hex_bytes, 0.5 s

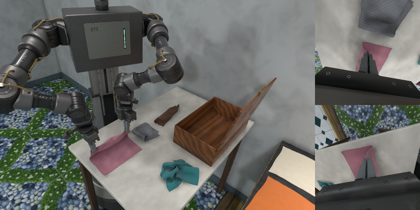R -282 739 680, 12 99 -1, -71 9 69, 2. L -139 739 828, 0 99 -14, 72 -10 -69, 2. Base. Camera 822, 2 57 82, 100 -4 0

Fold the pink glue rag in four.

83060696B73081880CFFF80E9F496C8D68327EBFFF800800800
